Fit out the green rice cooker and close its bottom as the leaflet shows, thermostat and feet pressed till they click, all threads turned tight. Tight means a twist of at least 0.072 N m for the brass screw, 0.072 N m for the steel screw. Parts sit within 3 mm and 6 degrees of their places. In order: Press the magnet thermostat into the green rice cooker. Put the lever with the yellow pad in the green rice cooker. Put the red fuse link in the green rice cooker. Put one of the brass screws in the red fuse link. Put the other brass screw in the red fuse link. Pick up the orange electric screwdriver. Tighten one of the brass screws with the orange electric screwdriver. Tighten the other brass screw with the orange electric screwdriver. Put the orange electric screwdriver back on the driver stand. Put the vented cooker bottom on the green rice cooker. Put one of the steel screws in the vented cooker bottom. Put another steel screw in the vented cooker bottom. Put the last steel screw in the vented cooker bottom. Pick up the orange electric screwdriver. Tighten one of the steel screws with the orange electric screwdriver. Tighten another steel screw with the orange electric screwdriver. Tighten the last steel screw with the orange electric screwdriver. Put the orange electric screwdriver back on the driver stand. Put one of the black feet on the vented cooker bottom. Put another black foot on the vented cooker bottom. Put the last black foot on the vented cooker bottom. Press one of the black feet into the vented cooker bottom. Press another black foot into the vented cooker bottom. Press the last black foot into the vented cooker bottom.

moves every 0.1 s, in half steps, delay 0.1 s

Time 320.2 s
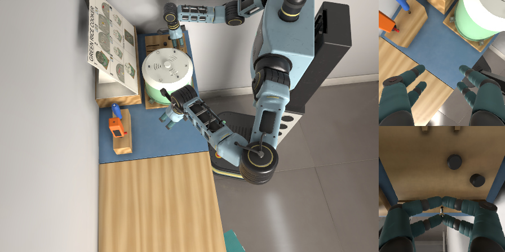C565 R493794510517598502487500599000t519494608i519507609m481508610r481492610e560740509 L490743372482597519572500569062t519539631i519461631m481461631r481539631e550676305

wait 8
R503502500
hold
R503504500
hold
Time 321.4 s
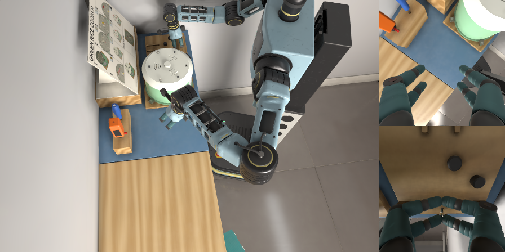C565 R492795510517599502487500599000t519494608i519507609m481508610r481492610e560740509 L490743372482597519572500569062t519539631i519461631m481461631r481539631e550676305

R503504502
hold
R502504501
R502502501
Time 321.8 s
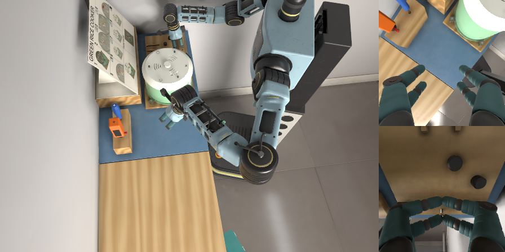C565 R493795511517599502487500599000t519494608i519507609m481508610r481492610e560740509 L490743372482597519572500569062t519539631i519461631m481461631r481539631e550676305

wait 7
R502500501
hold
R502502501
hold
hold
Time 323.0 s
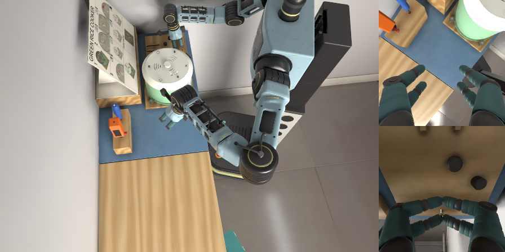C565 R492796511517599502487500599000t519494608i519507609m481508610r481492610e560740509 L490743372482597519572500569062t519539631i519461631m481461631r481539631e550676305

R503502500
hold
R503502500
R502502501
R502502501
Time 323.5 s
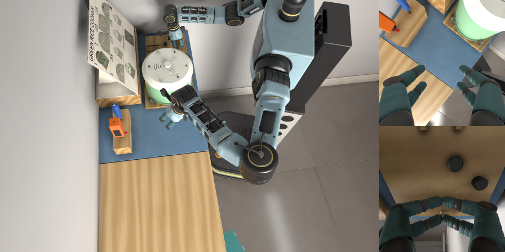C565 R492796511517599502487500599000t519494608i519507609m481508610r481492610e560740509 L490743372482597519572500569062t519539631i519461631m481461631r481539631e550676305

hold
hold
hold
hold
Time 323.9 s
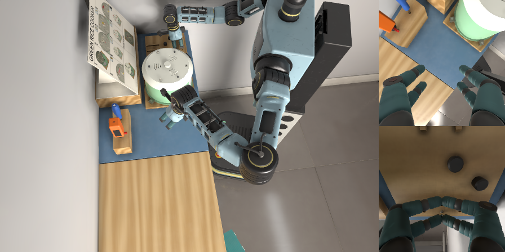C565 R492796511517599502487500599000t519494608i519507609m481508610r481492609e560740509 L490743372482597519572500569062t519539631i519461631m481461631r481539631e550676305

Rt500500499i500499499m500498498r500502498
Rt500496500i500503500m500502499r500498499
Rt500492501i500508501m500507500r500493500
Rt500491501i500509501m500508500r500492500
R502500501
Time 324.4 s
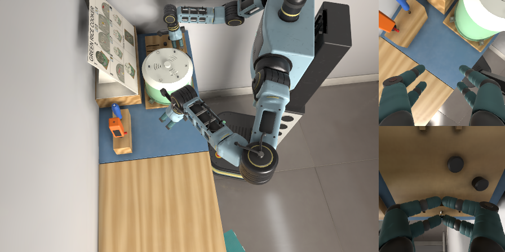C565 R492797511517599502487500599003t519490609i519509609m481509609r481491609e560740509 L490743372482597519572500569062t519539631i519461631m481461631r481539631e550676305

Rt500497500
hold
hold
hold
